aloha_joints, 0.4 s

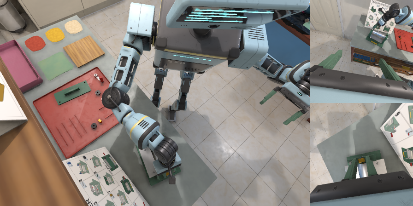R joints 96 15 -67 76 -124 78 26, 647 -38 140, 36 21 -91, 49 -87 -1, 26. L joints 22 60 50 134 -76 90 -5, 367 368 351, 58 -52 -62, -67 -75 1, 110. Torso joints 413. Base. Camera 664 -170 947, -41 4 -91, -10 99 9
[0.377, 1.054, 0.866, 2.338, -1.325, 1.577, -0.096, 1.00, 1.672, 0.269, -1.176, 1.332, -2.157, 1.367, 0.451, 0.24, 0.413, 0.000, 0.000, 0.000]

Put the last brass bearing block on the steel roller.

[0.377, 1.054, 0.866, 2.339, -1.325, 1.577, -0.095, 1.00, 1.643, 0.424, -1.157, 1.587, -2.208, 1.453, 0.658, 0.24, 0.413, 0.000, 0.000, 0.000]
